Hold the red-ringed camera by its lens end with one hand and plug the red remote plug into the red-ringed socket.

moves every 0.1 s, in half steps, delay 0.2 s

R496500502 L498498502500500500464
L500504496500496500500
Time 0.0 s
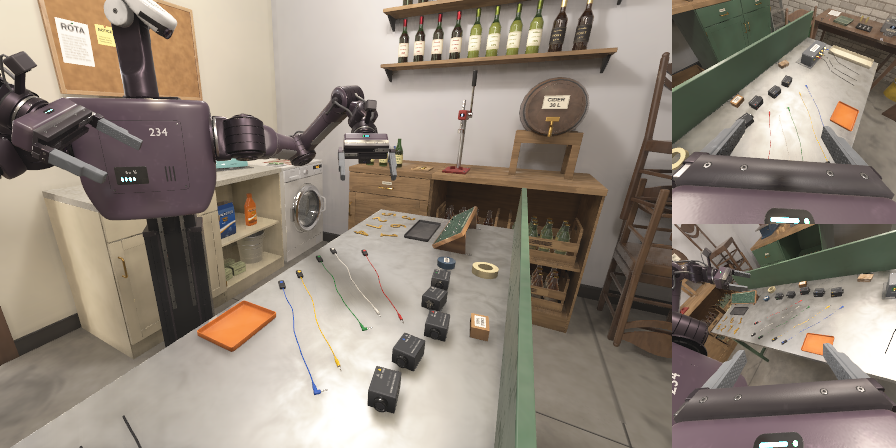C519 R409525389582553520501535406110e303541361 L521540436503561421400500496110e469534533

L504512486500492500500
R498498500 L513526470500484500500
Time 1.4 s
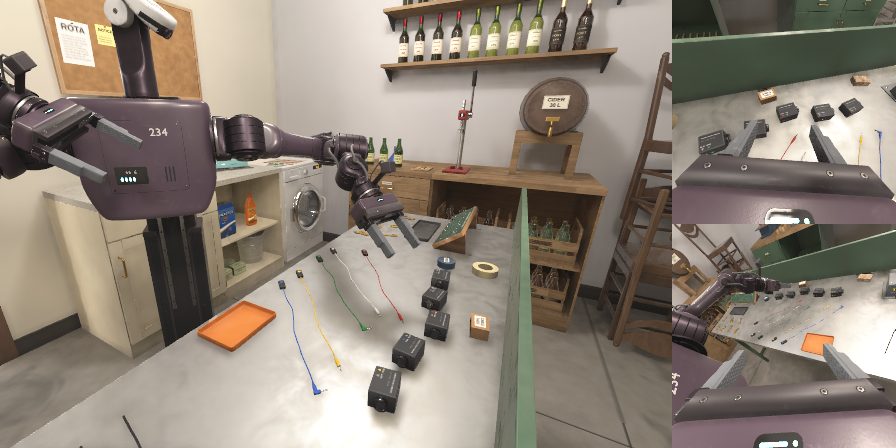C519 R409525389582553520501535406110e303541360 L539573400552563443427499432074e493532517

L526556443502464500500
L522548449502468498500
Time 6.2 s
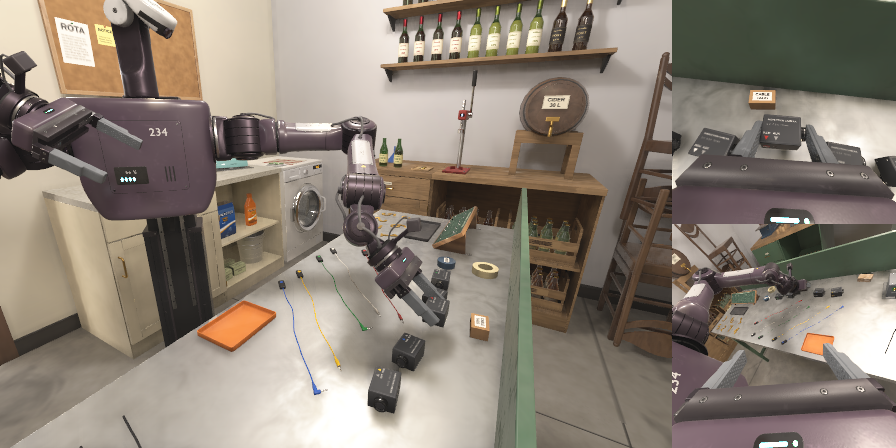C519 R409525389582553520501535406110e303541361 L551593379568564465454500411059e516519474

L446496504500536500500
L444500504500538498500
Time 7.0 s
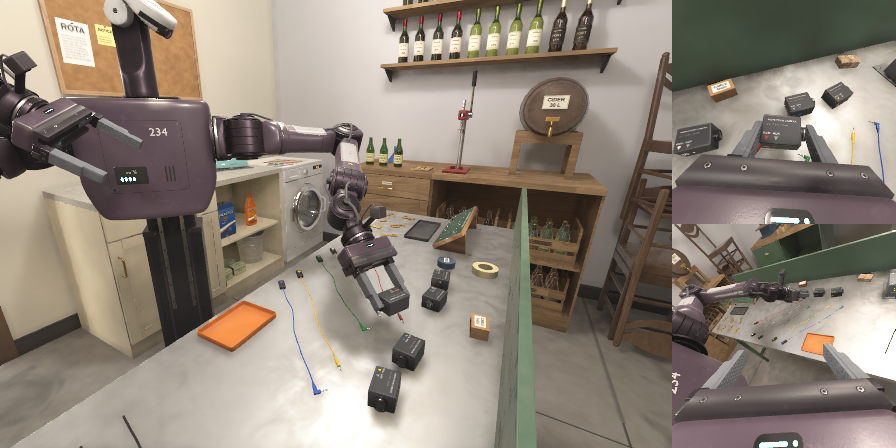C519 R409525389582553520501535406110e303541361 L529590381542564436416500446059e508524499

L440500510500536500500e481508529
L440500510500536500500e483508525
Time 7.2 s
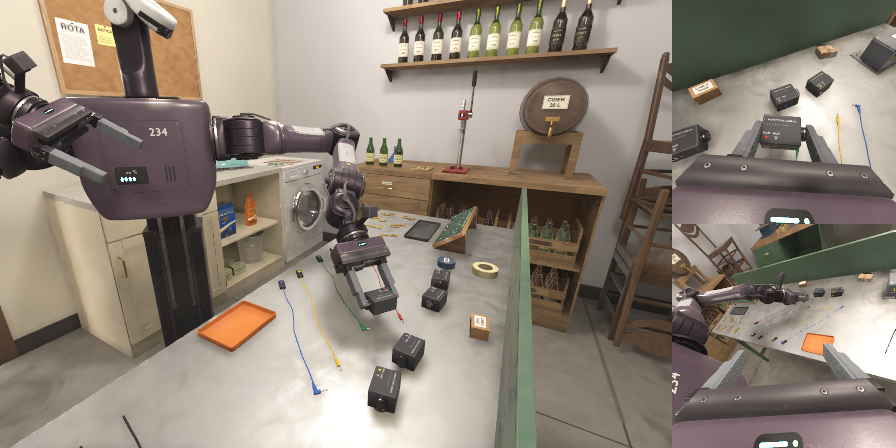C519 R409525389582553520501535406110e303541361 L523591382532564430409501459059e505524503

L442500510500536500500e487502518
L446506508500534502500
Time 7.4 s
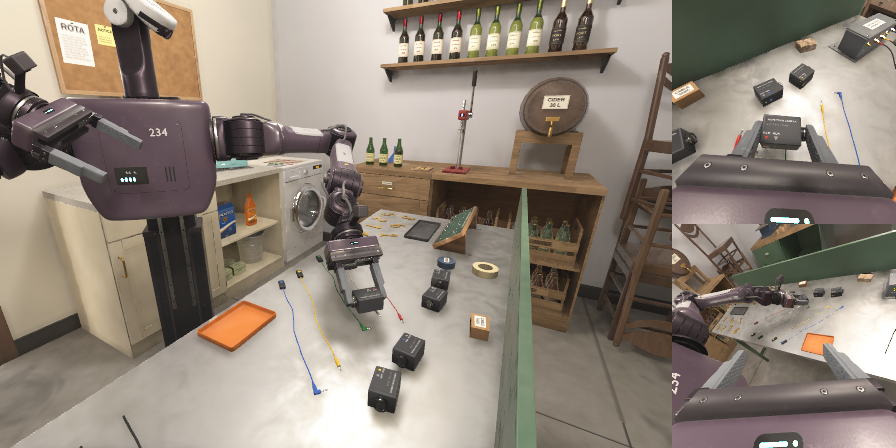C519 R409525389582553520501535406110e303541360 L516591383522564427404501472059e503525507

L452516508500530502500
L464528507500522500500
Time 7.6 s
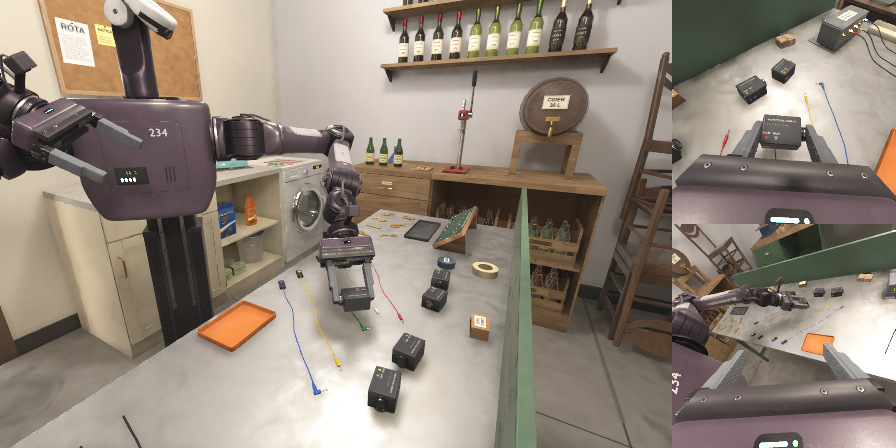C519 R409525389582553520501535406110e303541360 L510591384512564424401501485059e501525509

L474534507500516500500
L482530505500510500500
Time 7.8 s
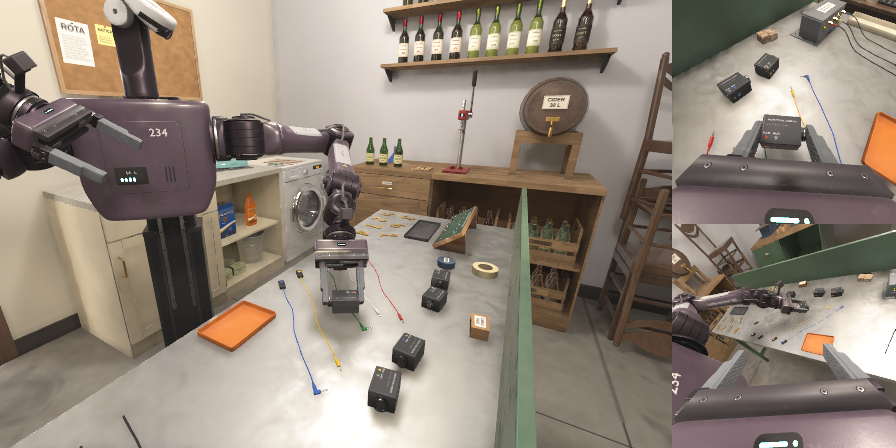C519 R409525389582553520501535406110e303541360 L506594385503564424400500495059e501525510

L490520502500506500500
L494510502
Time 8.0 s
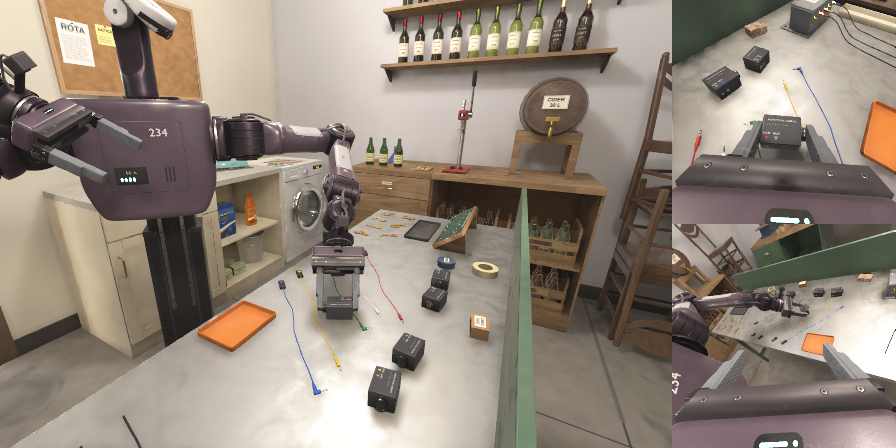C519 R409525389582553520501535406110e303541360 L503598385499564424400500501059e502524509

hold
hold
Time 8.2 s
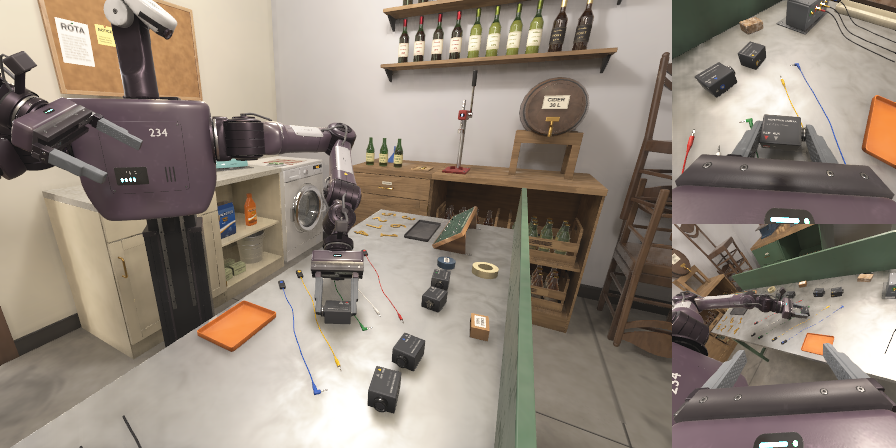C519 R409525389582553520501535406110e303541360 L503600385498565424400500503059e503524508

hold
L498500502
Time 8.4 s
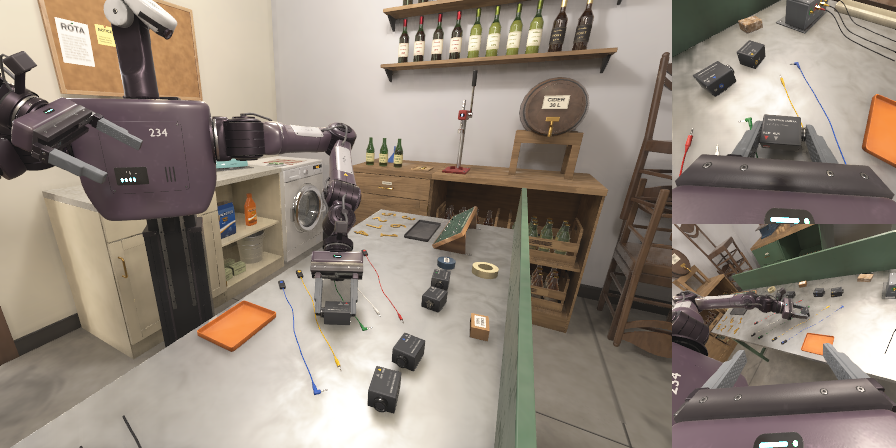C519 R409525389582553520501535406110e303541360 L503600385498565424400500503059e503524508

L498504502
L498508500
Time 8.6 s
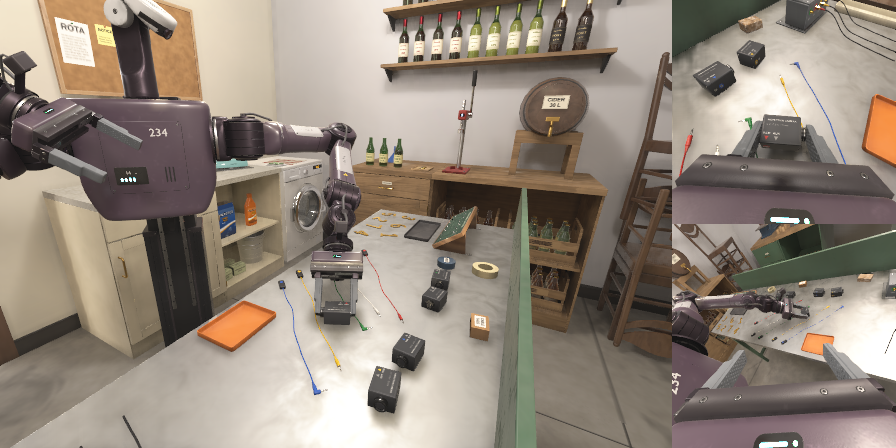C519 R409525389582553520501535406110e303541360 L503600385498565424400500503059e503524508

L498506500498500500515
L498502502
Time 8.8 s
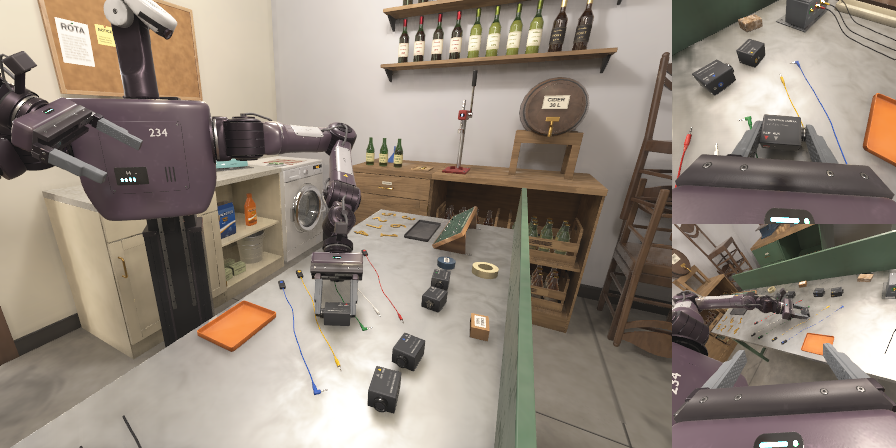C519 R409525389582553520501535406110e303541360 L503601385498565424400500503059e503524507

L498500502
hold
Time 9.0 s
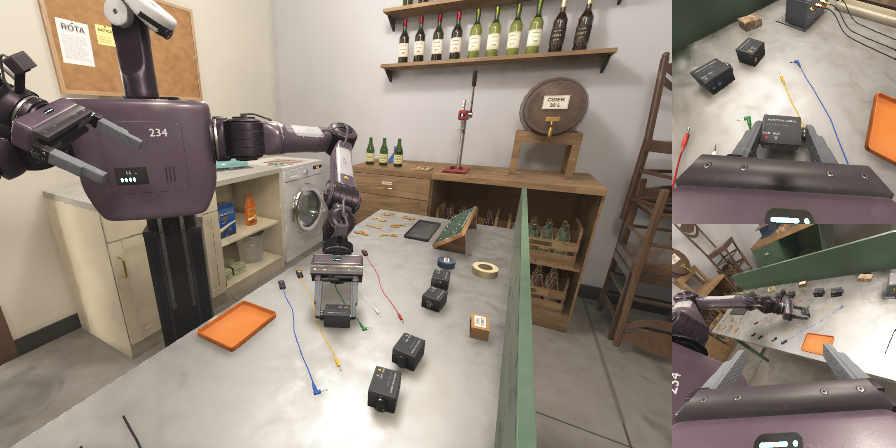C519 R409525389582553520501535406110e303541360 L503602385498564423400500503059e503524507

hold
hold
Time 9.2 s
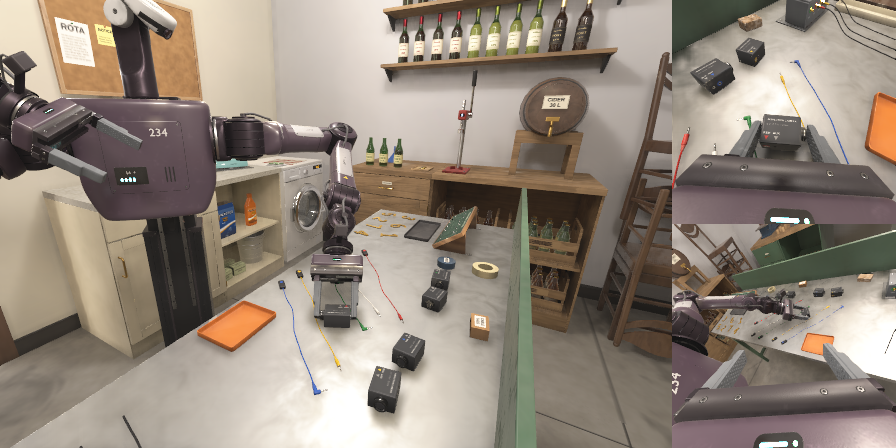C519 R409525389582553520501535406110e303541360 L503602385498564423400500503070e503523507

hold
hold
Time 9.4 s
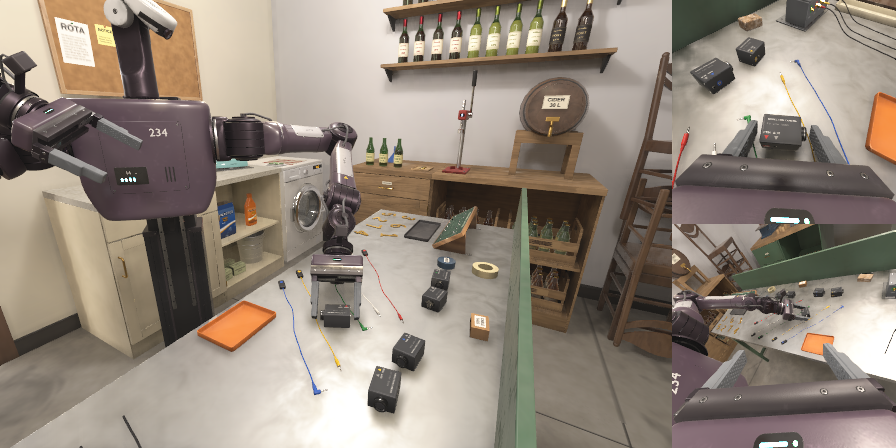C519 R409525389582553520501535406110e303541360 L503602385498564423400500503074e503524507

R508508502498500500460e498496500 L498488504
R520518503496500500460e496488498 L498478508500500498460e486506514
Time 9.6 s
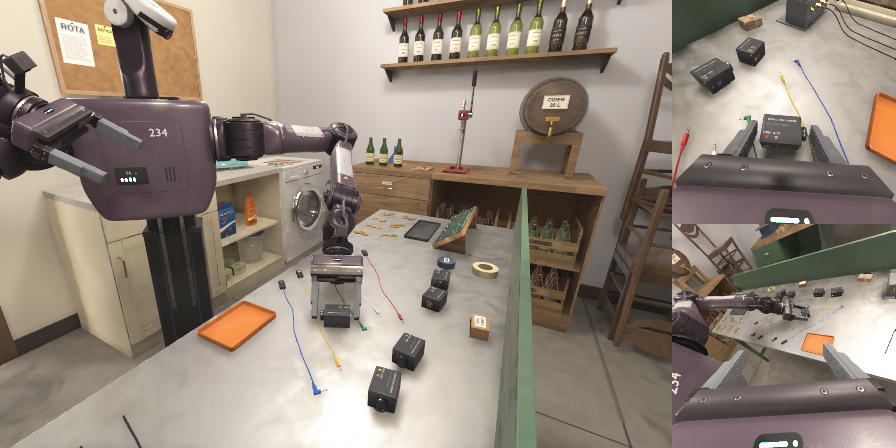C519 R409525389582553520501535406110e303541360 L503602385498564423400500503074e503524507

R540532503494500500460e502482494 L502466512500500498460
R558546500492500502500e531492483 L509456516500498500460
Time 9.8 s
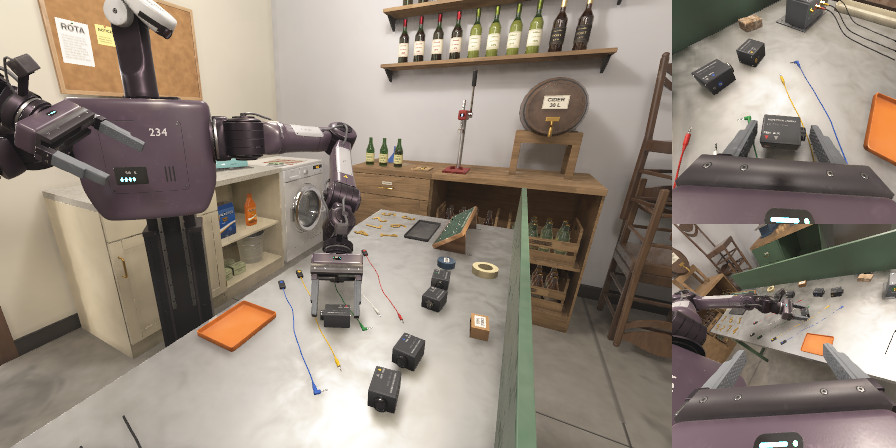C519 R411526389582553520501534406110e303540360 L503600386498564423400500503074e503523507

R572554500492500502460e559510476 L529464517496494500460
R576558502492502502466e573522480 L553480516492492500463
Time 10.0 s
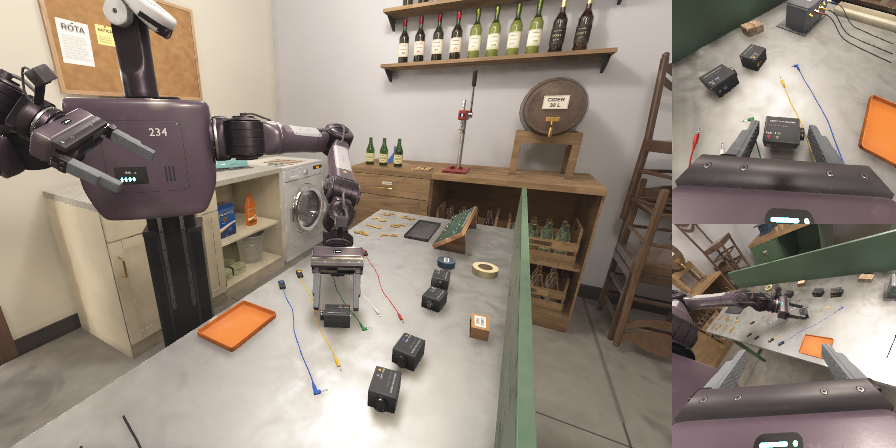C519 R416530389582554519500532405099e303538360 L503596387498564423400500502062e501524510

R578560500490502502500e572524484 L573492516490490500500
R578560500488500500500e570526492 L585500517488488498500
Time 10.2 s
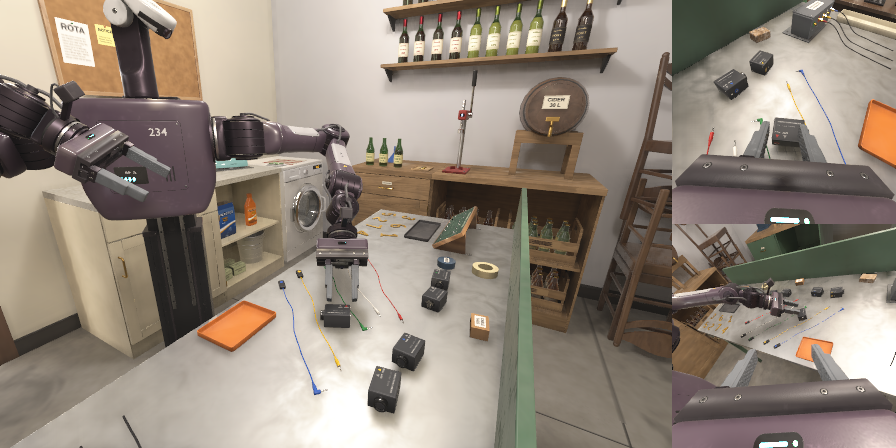C519 R425537389581556517500529404070e310539357 L507593389501563422400500500034e498525514

R576560502490502500500 L587504517488486498500
R574558502490502502500 L581502515488486498500
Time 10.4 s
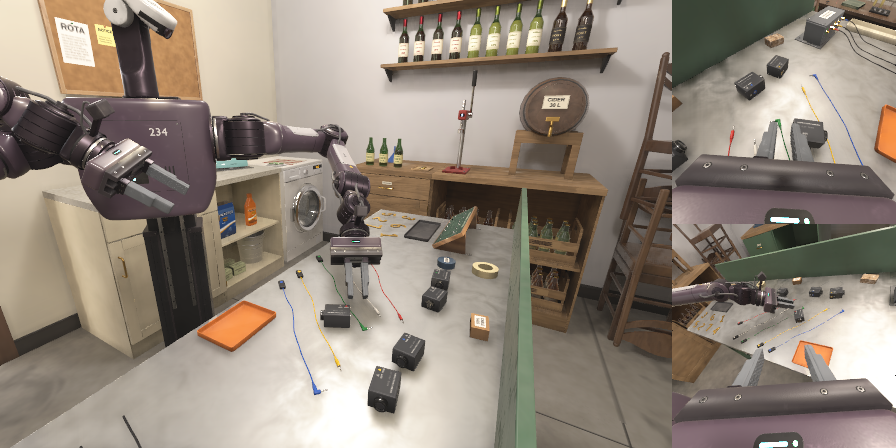C519 R434544389581557515500525403058e318541355 L516593390504559420400500495017e496525515

R574560500490502502500 L564502514490490498500e502506498
R576560500490500502500 L546502511492494498500e504510494
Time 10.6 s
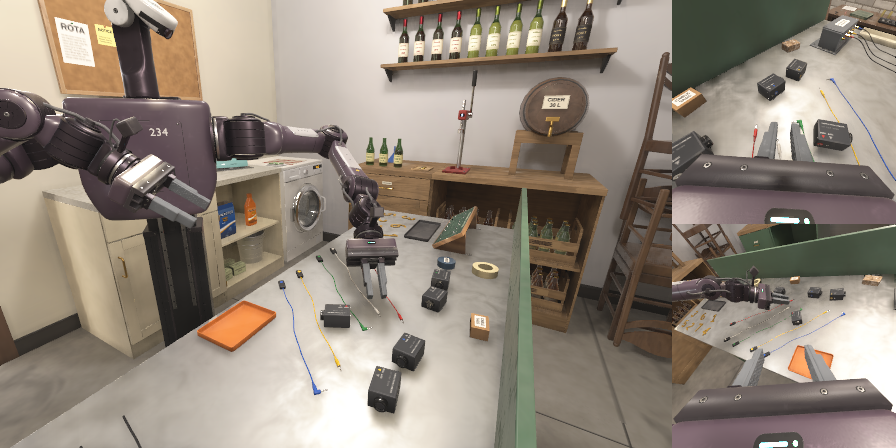C519 R442550389580558513499522402058e325544354 L526593392508555417400500490017e496525516

R576560502490500502500 L526498505496496498500e502506498
R576558502490502500500 L510498504
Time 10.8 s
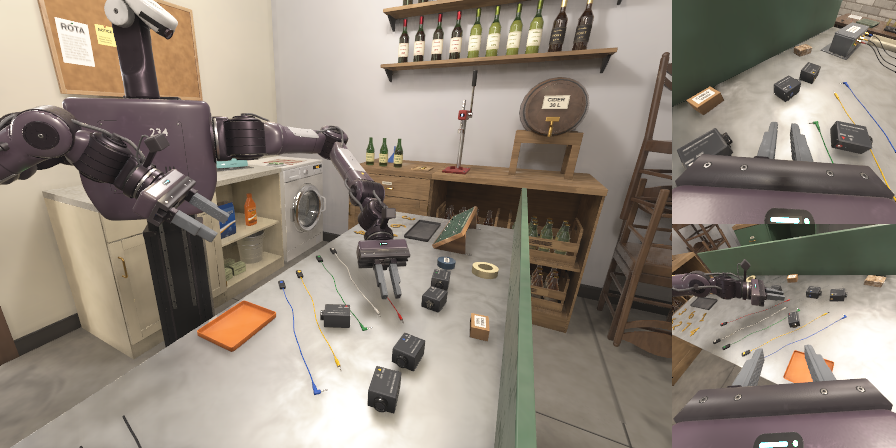C519 R451557388579560510499518402058e333547355 L533594393511553416401500487017e496526515

R574560500490502500500 L500498502500498500500
R574558500490500502500
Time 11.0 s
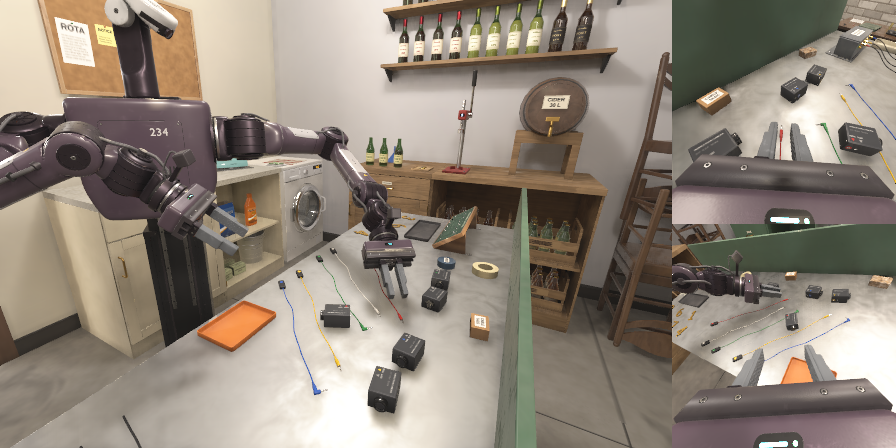C519 R460564388579561508499515401058e340549356 L536594394512552415401500486017e496527515

R576558502490500502500
R578558502490500500500
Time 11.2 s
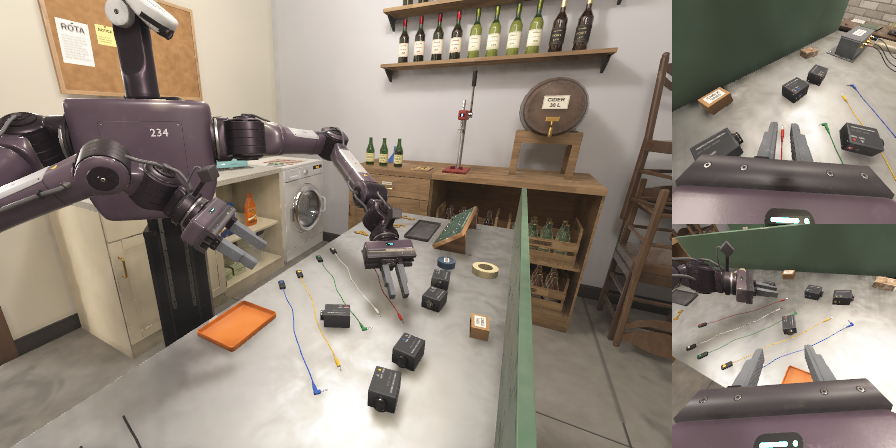C519 R468571388578562505498511401058e346551357 L536594394513552415401500485017e496527515

R576558500490502500500 L498498502
R570554500490502502500
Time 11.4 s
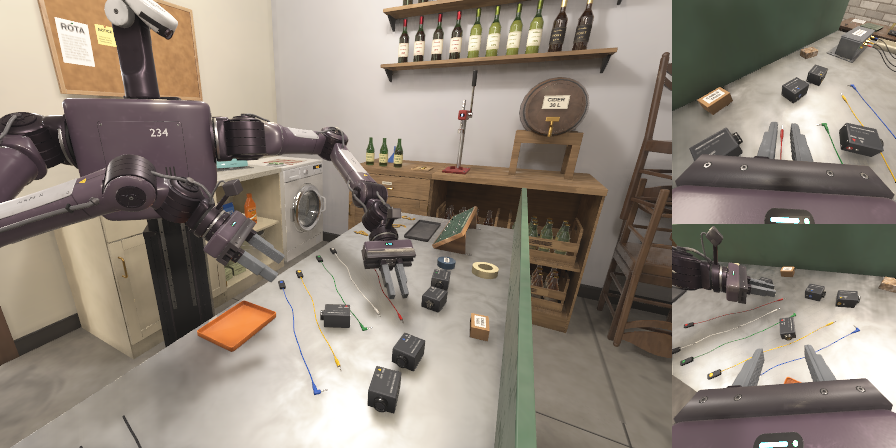C519 R477577388578563503498507400058e353552359 L536594394513552415401500485017e496527515

R558544502
R542530501496500500500
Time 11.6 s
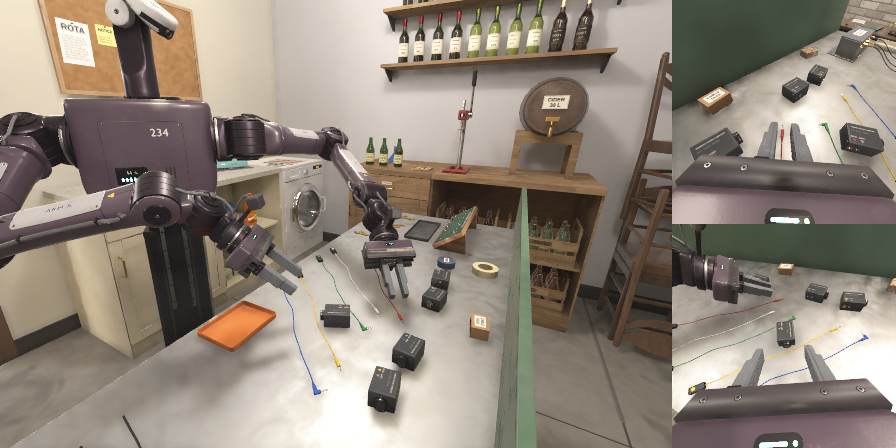C519 R486584388577564500498504400058e359553361 L536594394513552415401500485017e496527515

R524516501496500498500
R510506502
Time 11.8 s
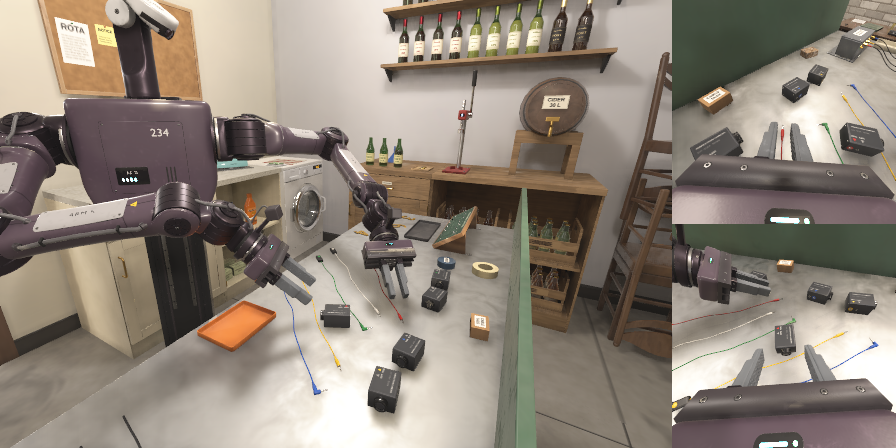C519 R492589388576565499498502400058e365553364 L536594394513552415401500485017e496527515

hold
R498500500500500500500
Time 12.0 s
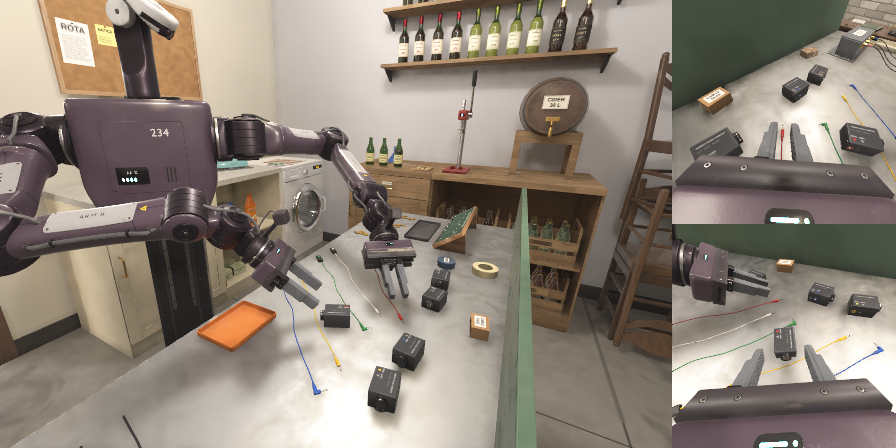C519 R494590388577564498498500400058e368553365 L536594394513552415401500485017e496527515

hold
hold
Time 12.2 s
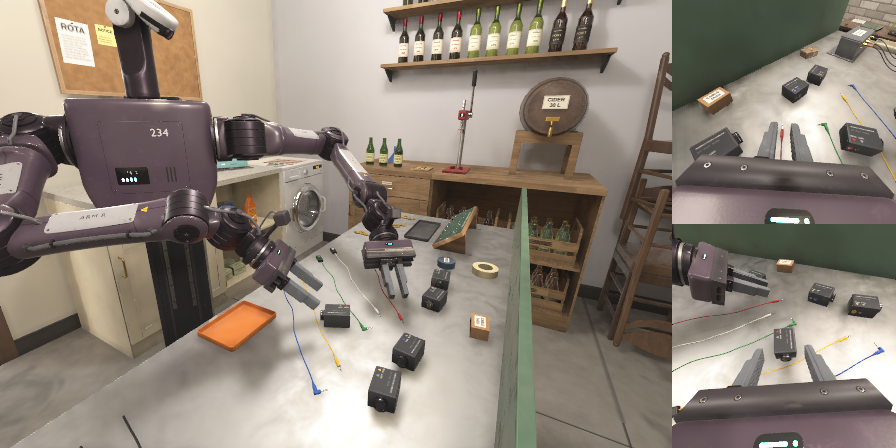C519 R494591388577564498498500400058e368553365 L536594394513552415401500485017e496527515

hold
hold
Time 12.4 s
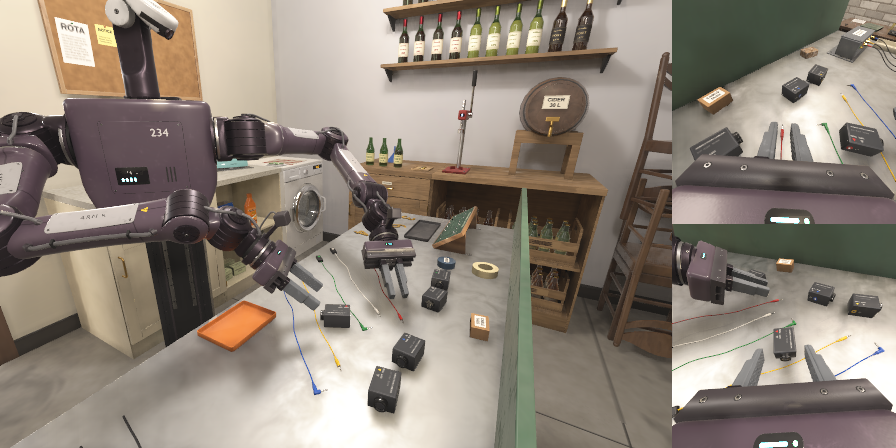C519 R494591387577564498498500400058e368553365 L536594394513552415401500485017e496527515

R496496502
R494494502
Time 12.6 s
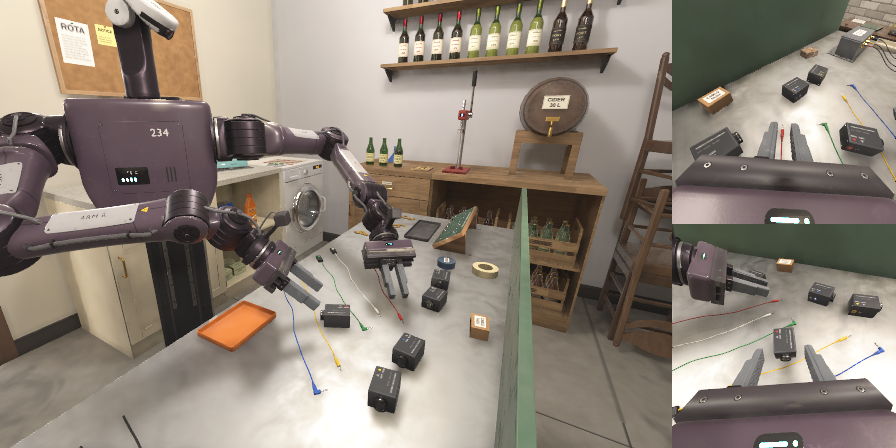C519 R494591387577564498498500400058e368553365 L536594394513552415401500485017e496527515

hold
hold
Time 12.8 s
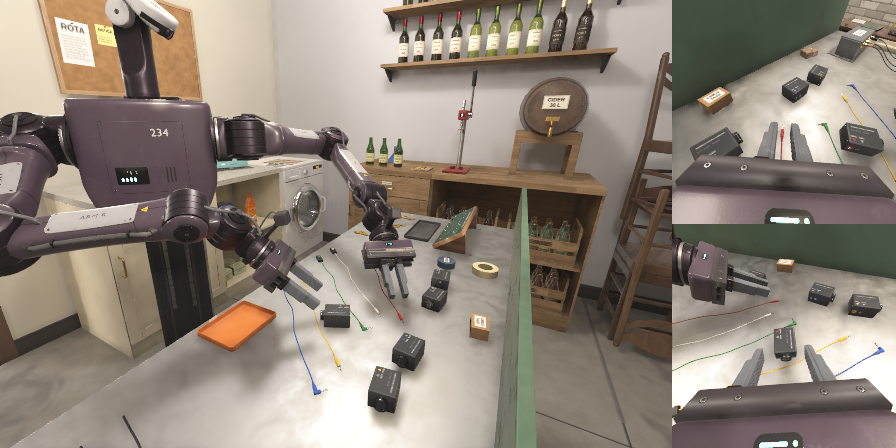C519 R494591388577564498498500400058e368553365 L536594394513552415401500485017e496527515

hold
R504508502 L500506496
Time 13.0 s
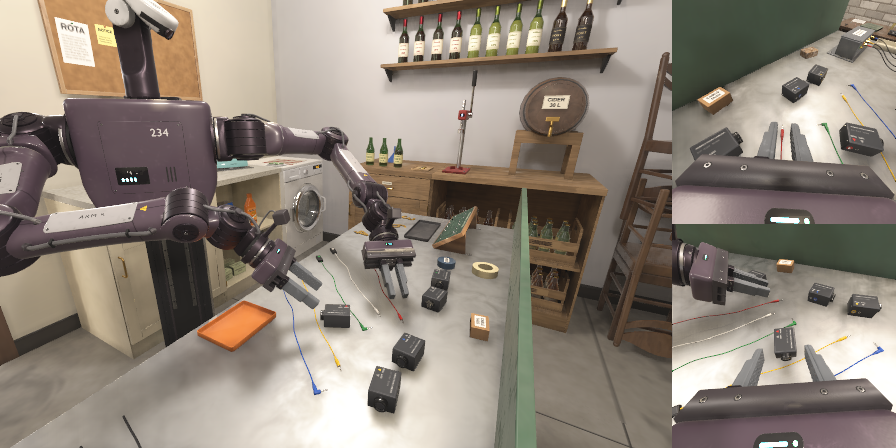C519 R494590388577564498498500400058e368553365 L536594394513552415401500485017e496527515

R508520500 L500514492
R514530500 L502524488
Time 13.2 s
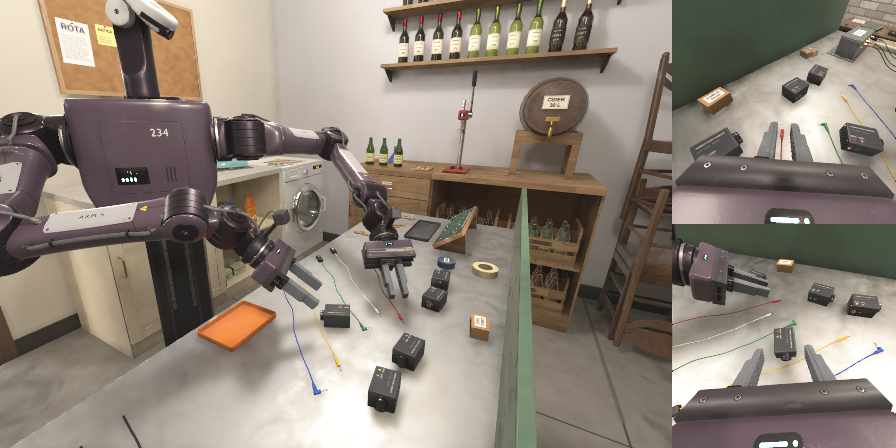C519 R494590388577564498498500400058e368553365 L536594394513552415401500485017e496527515

R518536499 L502530486
R516530501 L500526488e525488471
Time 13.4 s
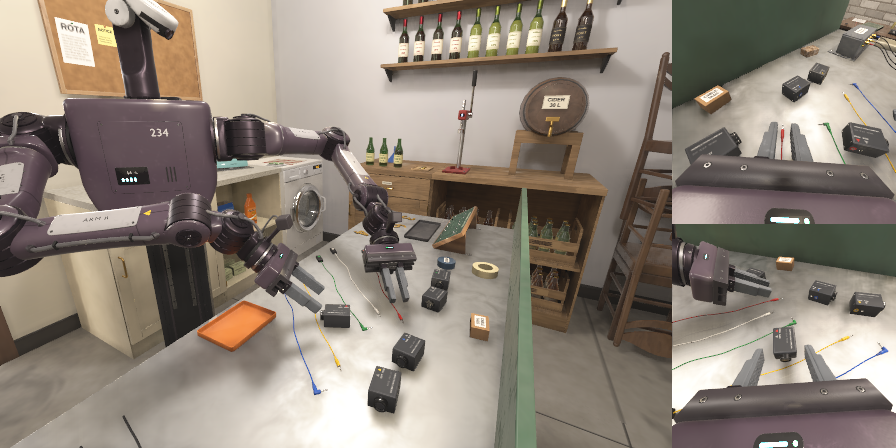C519 R496594387577564498498500400058e368553366 L536597392513552415401500485017e497527514

R512524502 L498518492e521484475
R508516502 L496510496e515488482
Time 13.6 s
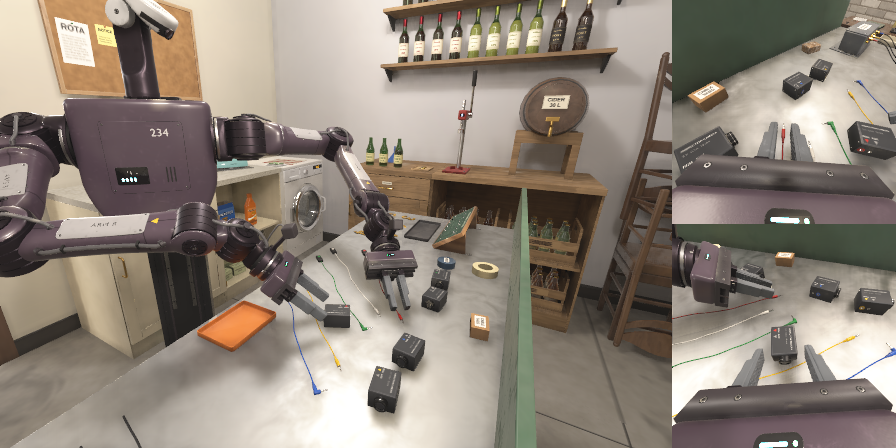C519 R498598387576564498498500400058e370554367 L537600391513552415401500485017e500527511

R502510502 L498506500e511496484
R500504502 Le508496490
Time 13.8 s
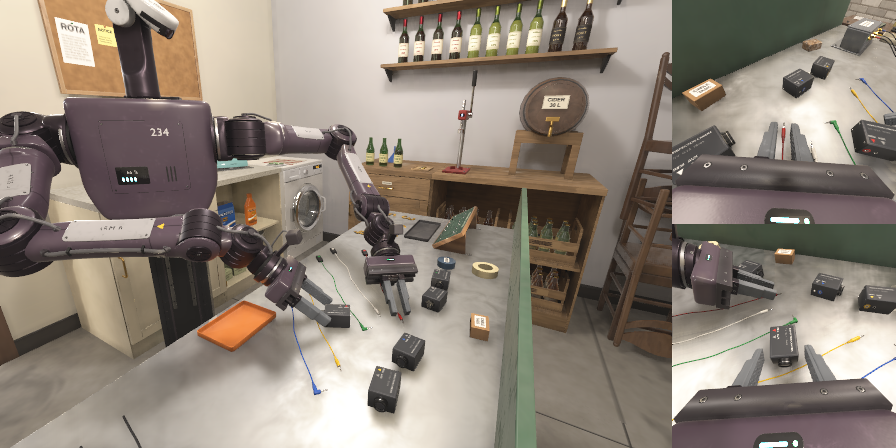C519 R500600387577564498498500400058e371555368 L536602390512552415401500485017e502525508

hold
hold
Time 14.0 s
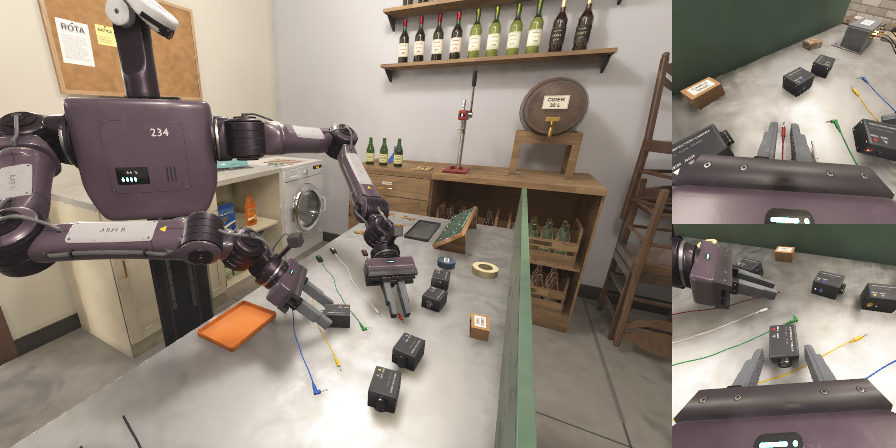C519 R500601387577564498498500400058e372555369 L537603390513552415401500485017e503524507

R498496500500502500460 L498498500500500500482
R498496500500502500460
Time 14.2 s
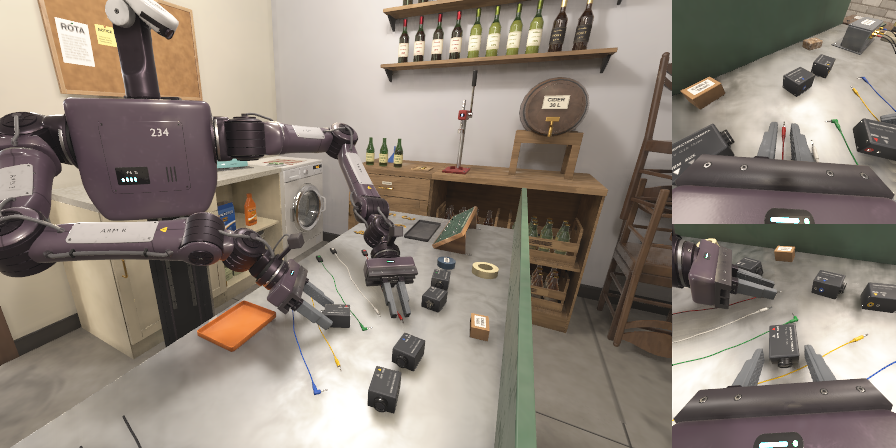C519 R500602387577564498498500400058e372555369 L537603390513552415401500485017e503524507

R498498502500500500460
hold
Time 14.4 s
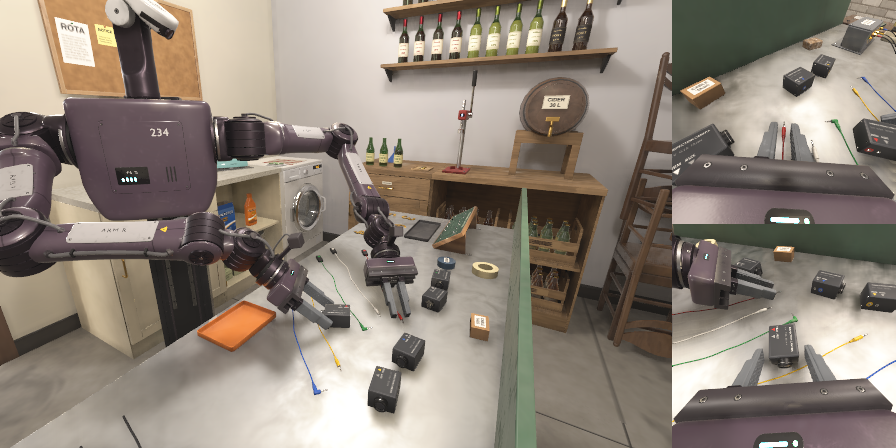C519 R500601387577564498497500400058e372555369 L537603390513552415401500485017e503524507

hold
hold
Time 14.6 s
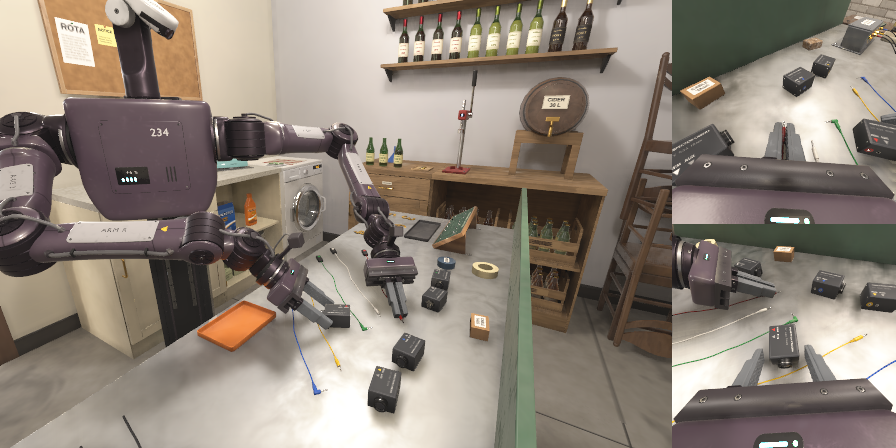C519 R500601387576564498497500400058e372555369 L537603390513552415401500485004e503524507

hold
R496498500500500500460
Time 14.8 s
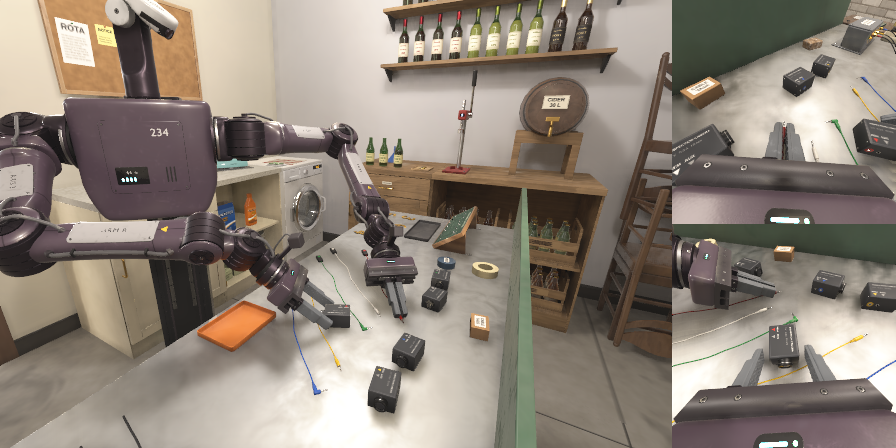C519 R500601387576564498497500400058e372555369 L537603390513552415401500485004e503524507

R496498500500500500460
hold
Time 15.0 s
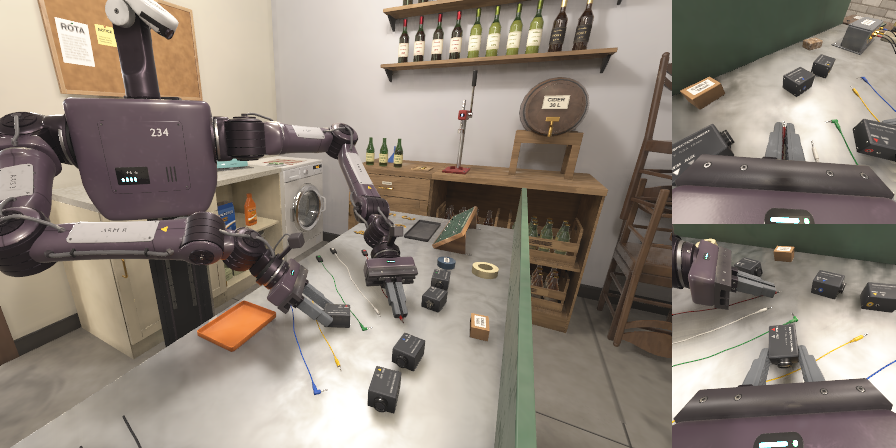C519 R500601387576564498497500400040e372555369 L537603390513552415401500485004e503524507

hold
hold
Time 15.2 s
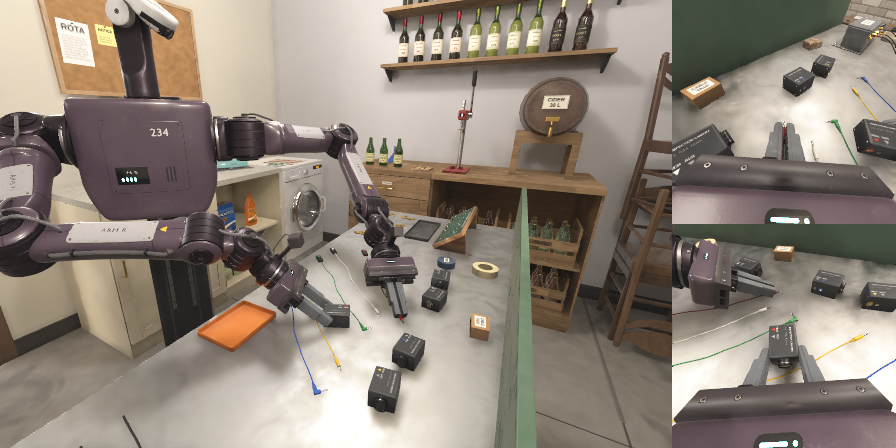C519 R500601387576564498497500400039e372555369 L537603390513552415401500485004e503524507

hold
hold
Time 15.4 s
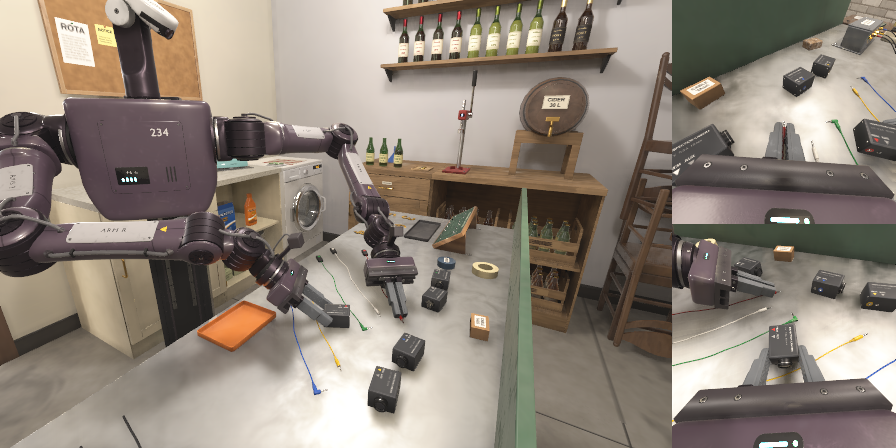C519 R500601387576565498497500400039e372555369 L537603390513552415401500485004e503524507

R498492502 L496488502
R498486502 L492476504
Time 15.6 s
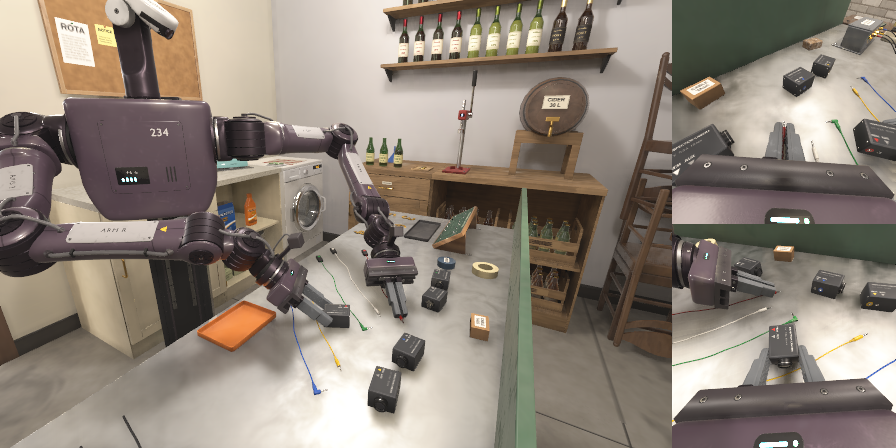C519 R500601387576565498497500400039e372555369 L537603390513552415401500485004e503524507

R498476502 L480466509500502500500
R496470502 L464460515500506500500
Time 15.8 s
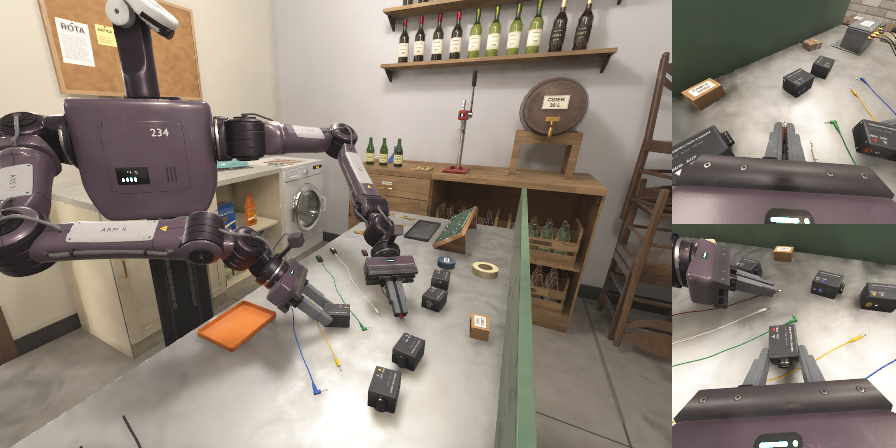C519 R500601387576565498497500400039e372555369 L537602390513552415401500485004e503524507

R498474502 L441468530500510500500e465500539
R498482500 L421482541500514500500
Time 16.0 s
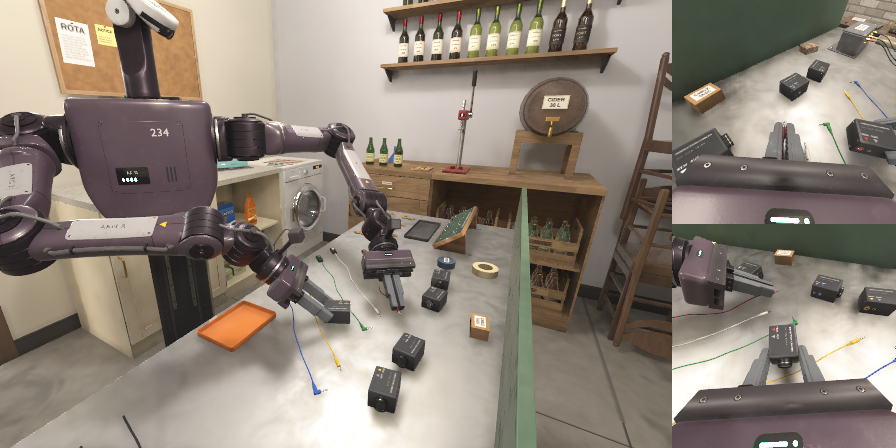C519 R500598387576565498497500400039e372554369 L534598391512552415401500486004e501523510

R498488502500498498500 L411490543498516500500
L411494539500516500500
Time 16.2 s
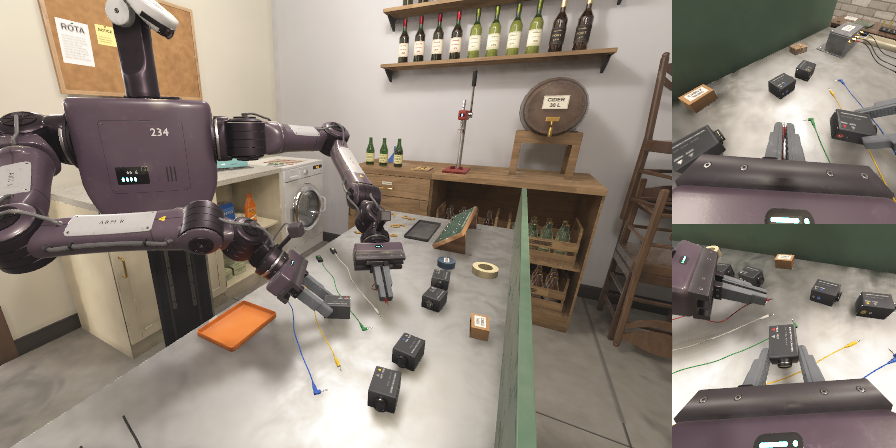C519 R500596387576565498497500400039e373553368 L527595395508552415400500490004e497523515

L429496522500514500500e475494521
L450496502500510500500e492500506
